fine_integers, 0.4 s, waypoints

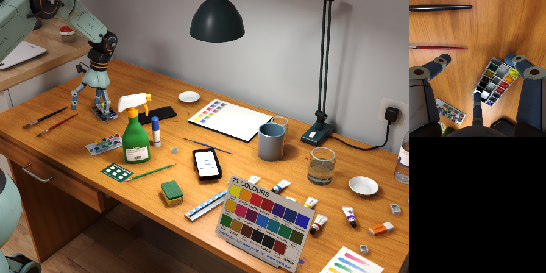R 523 144 779, -26 14 -95, 81 -51 -30, 108, tips 0 -62 147, 54 31 147, -54 31 147. Base. Camera -443 -1009 1615, 68 47 -56, 56 -83 -1
52326,14396,77933,-25146,-13995,2350,10831,0,-6222,14689,5367,3118,14700,-5397,3088,14686,0,0,0

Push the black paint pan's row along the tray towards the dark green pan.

52330,14408,77592,-25143,-14007,2331,10892,0,-6242,14686,5406,3127,14695,-5437,3098,14682,14,1,0
